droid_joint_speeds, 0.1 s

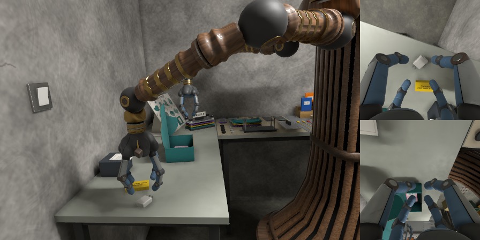R joints 54 98 -108 106 105 -61 -94, 654 -233 975, -3 26 -97, -75 64 19, 39, tips 0 -29 179, 29 0 179, 0 29 179, -30 0 179. L joints 50 92 -116 75 100 -65 -95, 769 461 880, 1 0 -100, 45 89 0, 86, tips 0 53 179, 53 0 179, 0 -53 179, -53 0 179. Torso joints 355. Base. Camera 531 1135 1236, 13 -97 -21, -99 -12 -8

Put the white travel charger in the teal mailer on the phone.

[0.01, 0.01, 0.01, 0.00, 0.01, -0.01, -0.01, 0.80, 0.000, 0.000, 0.000, 0.000, 0.000, 0.000, 0.000, 0.000, 0.000, 0.000, 0.000, 0.000, -0.08, -0.14, -0.11, -0.15, -0.03, 0.12, 0.00, 0.56, 0.000, 0.000, 0.000, 0.000, 0.000, 0.000, 0.000, 0.000, 0.000, 0.000, 0.000, 0.000, -0.011, 0.000, 0.000, 0.00]
